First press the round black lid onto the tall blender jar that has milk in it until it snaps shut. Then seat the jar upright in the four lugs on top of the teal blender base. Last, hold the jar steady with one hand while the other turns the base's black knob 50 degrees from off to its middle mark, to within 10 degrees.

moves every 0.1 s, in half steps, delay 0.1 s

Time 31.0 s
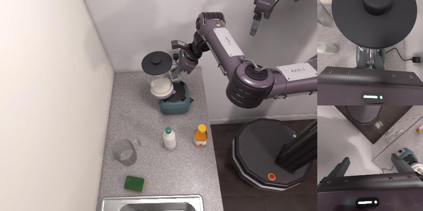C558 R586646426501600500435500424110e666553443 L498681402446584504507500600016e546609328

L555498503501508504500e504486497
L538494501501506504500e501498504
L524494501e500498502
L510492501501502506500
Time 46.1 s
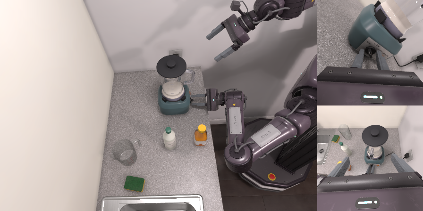C558 R536649403425566491488500599110e662615437 L520735401407530522500441581031e553695309

R498508500500502500495
R494520501500502500478e481510509
R484540500e466518521
R474560499500500500460e458522518
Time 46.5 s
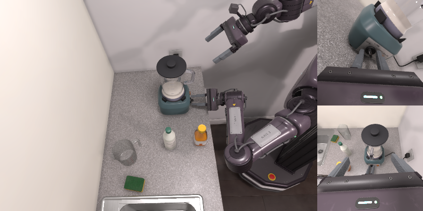C558 R535653403425566492489500599110e660616438 L520735401407530522500441581031e553695309

R465580496500500500460e453526508
R465584496500500500472e452530504
R479552497e460530515
R496514499e469526528
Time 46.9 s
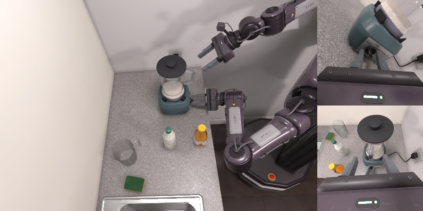C558 R527670402426566492489500599065e650622440 L520736401407530522500441581031e553695309

Re472528534
Re472530532
R500504500500500500482e471532526
R488530498e467534512
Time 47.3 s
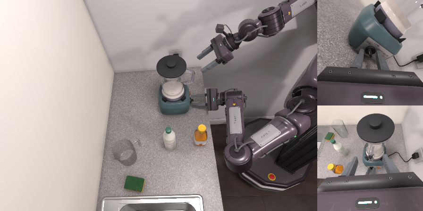C558 R527670403425566492489500599058e644627447 L520735401407530522500441581031e553695309

R475552497e462538505
R484538498e467536508
R496510501e479528513
R502500502e483524510
